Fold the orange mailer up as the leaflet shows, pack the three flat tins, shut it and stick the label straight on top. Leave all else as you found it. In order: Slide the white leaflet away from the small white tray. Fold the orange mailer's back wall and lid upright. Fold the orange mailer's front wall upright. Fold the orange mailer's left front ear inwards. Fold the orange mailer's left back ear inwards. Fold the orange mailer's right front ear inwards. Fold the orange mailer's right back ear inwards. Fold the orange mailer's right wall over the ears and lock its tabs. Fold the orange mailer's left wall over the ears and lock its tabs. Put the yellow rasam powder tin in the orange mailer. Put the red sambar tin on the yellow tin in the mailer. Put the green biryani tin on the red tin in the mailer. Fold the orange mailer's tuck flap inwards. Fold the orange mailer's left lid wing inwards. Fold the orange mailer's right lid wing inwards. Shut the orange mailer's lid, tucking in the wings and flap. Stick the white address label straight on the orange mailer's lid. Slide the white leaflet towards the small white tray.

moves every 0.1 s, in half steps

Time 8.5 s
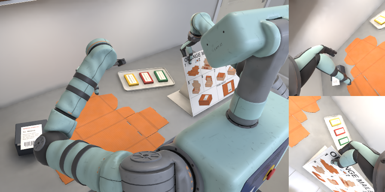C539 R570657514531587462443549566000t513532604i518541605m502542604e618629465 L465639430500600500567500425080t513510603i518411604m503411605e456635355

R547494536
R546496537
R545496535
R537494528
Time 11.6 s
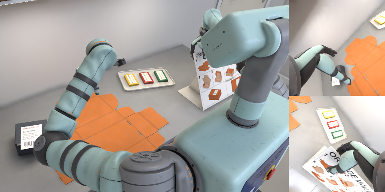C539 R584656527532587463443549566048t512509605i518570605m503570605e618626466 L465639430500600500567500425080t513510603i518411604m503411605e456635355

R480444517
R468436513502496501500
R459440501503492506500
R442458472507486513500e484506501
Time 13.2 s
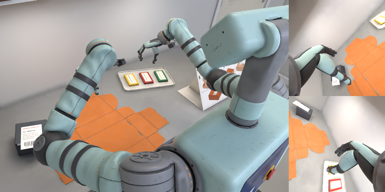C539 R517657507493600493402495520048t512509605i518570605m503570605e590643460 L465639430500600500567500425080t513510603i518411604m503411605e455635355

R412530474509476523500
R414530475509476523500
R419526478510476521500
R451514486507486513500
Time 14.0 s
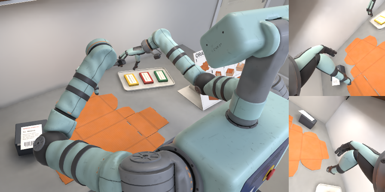C539 R498664502478597497402478500048t512509605i518570605m503570605e578645455 L465639430500600500567500425080t513510603i518411604m503411605e455635355

R501498498
R501502498 L501502498e491492495
R501516498e502512505 L501516498e472480488
R501534498e505530512 L499532497e460480486
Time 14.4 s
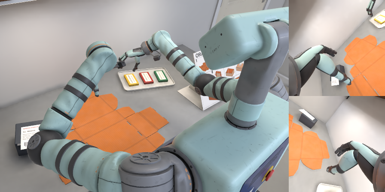C539 R498667502478598497402478500048t512509605i518570605m503570605e578646455 L465643430500600500567500425080t513510603i518411604m503411605e453633353

R501546498498500499500e509544514 L498544499e461486489
R500550500e510546514 L498550499e464492490
R501544498e510546514 L499544497499500497500e471496494
R502534496e510544514 L502534496e478500500
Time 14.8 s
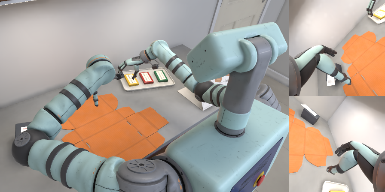C539 R497679503479598496402479501048t512509605i518570605m503570605e581657458 L465654430501600499567499425080t513510603i518411604m503411605e445631351

R502532496e510542516 L502530496e479498501
R502528496e510538519 L502528496e479492501
R502518496502500501500e513532523 L502518496502500501500e481484501
R502502496e511512517 L502502496e488474501
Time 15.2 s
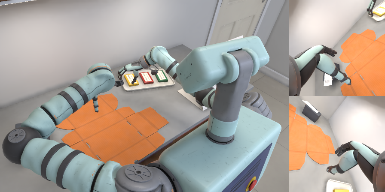C539 R497685502479598497402479501048t512509605i518570605m503570605e585666462 L465660430500600500567500425080t513510603i518411604m503411605e440629350

Le496480498
R502492496
L503498495
hold
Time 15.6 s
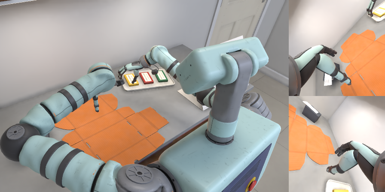C539 R498684502478598497402478500048t512509605i518570605m503570605e586666463 L465659429500600500567500425080t513510603i518411604m503411605e440626350

hold
Rt500498500i499503500m500496499
Rt500492501i498509501m500485491
Rt500485500i496515500m501473477
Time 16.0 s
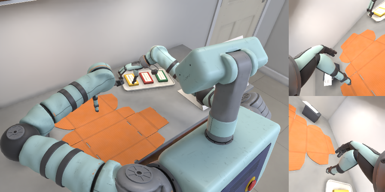C539 R497684502478598497402478500051t512504605i516576606m503559600e585666463 L465660430500600500567500425080t513510603i518411604m503411605e440626350

Rt500484498i496515498m501473467
Rt500488498i497510498m502483468
hold
hold
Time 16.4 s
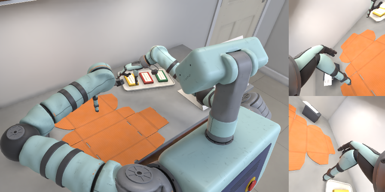C539 R498684502478598497402478501060t512489603i513588604m505537564e585666463 L465660430500600500567500425080t513510603i518411604m503411605e440626350

Rm500500497
hold
hold
hold
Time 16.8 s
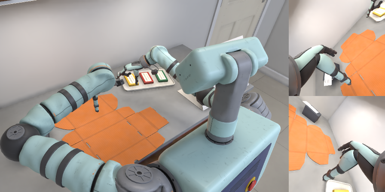C539 R498684502478598497402478500061t512489603i513589604m505537563e585666463 L465660430500600500567500425080t513510603i518411604m503411605e440626350

hold
hold
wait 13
R482528484502488510500t501509501i500491500 L493530526500516500500
R462562473503478520500t501513497i500484492 L484562552500532500500
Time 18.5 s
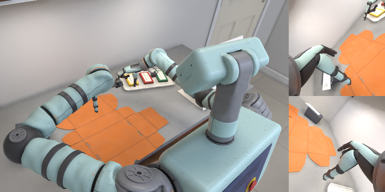C539 R495689500473596496404473494053t513494604i513583604m505537563e584668462 L464664434500600499560499420080t513510603i518411604m503410605e440629351

R457576478504480518500t500515490i500484488 L480574560500536500500
R463574485502484513500t500512488 L479574561502538501500
R470570493t500508498i501495500m500500499 L482574561502538501500
R478560500t500501497i500499498 L483570559504538500500
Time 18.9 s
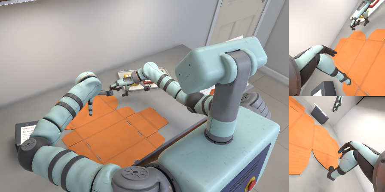C539 R486706498466594494407466485032t513509596i513569595m505537562e575672456 L460681448500600498535498406080t513510603i518411604m503410605e444644355

R489534499502500501500t500502497i500500499 L483570559504538500500
Rt500508497i501492497m500500499 L482574561502536501500
Rt500499498i500501498m500500501 L485576560502534501500
R503496499t500500499i500500499m500500501 L485578555504530500500
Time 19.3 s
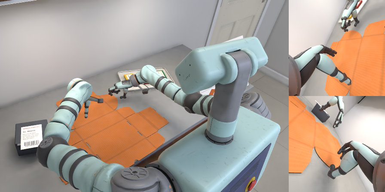C539 R485709498466594494407466484028t513512592i513567592m505537562e572672455 L456698462501600498509498400080t513510603i518411604m503410605e452652364

Rt499496498i499504499 L488580541504518500500
L494576524504508502500
Rt500499499 L498556508
Ri500501500 L500534500
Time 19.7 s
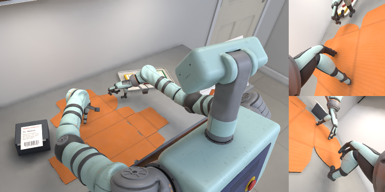C539 R485709498466594494407466484031t513509591i513569591m505537563e572671455 L454712467500600500502500400080t513510603i518411604m503411605e462657371

L502518496
hold
hold
hold
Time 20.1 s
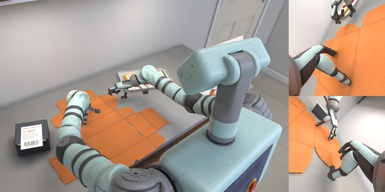C539 R485709498466594494407466484031t513509591i513570591m505537563e572671455 L454713467500600502503502400080t512511603i518411604m503411604e462658371

Lm501500502
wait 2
R501498503
Lm500499502
hold
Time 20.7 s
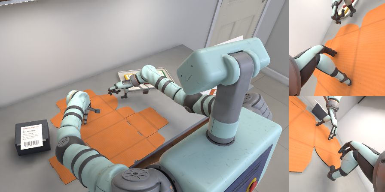C539 R486709498466594494407466484031t513509591i513570591m505537563e572671455 L454713467499600503503503400080t513511603i518411604m503411605e462658371

hold
R496510500 Lt500499501
R491520500
R489522499 Lm501498501
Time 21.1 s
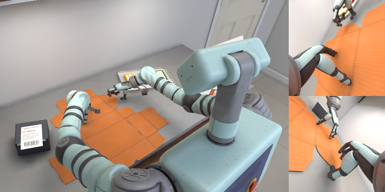C539 R484712498466594494407466484031t513509591i513570591m505537563e570670455 L454713467499600503503503400080t513511603i518411604m503411605e462658371

R489522499
R489512499
R488502498 Lt501498501
R486502497 Lm500498501
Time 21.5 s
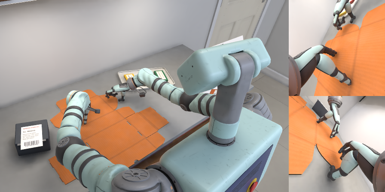C539 R482714498466594494407466484031t513510591i513570591m505537563e566668455 L454713467499600503503503400080t513511603i518411604m504411605e462658371

R486502497
R486502497t500499500
R486504497
R488504496 Lm501498501
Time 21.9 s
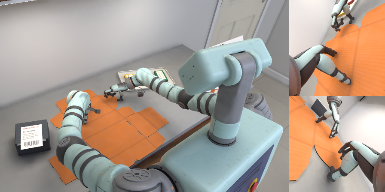C539 R480713498466594495407466485034t513507591i513570591m505537563e563665455 L454713467499600503503503400080t512510603i518411604m502410605e462658371

R491504495t499502500 Lt501499500
R493500496498500504500t499503500
R493496496499500506500t499504499 Lm502498501
R493490496500500509500
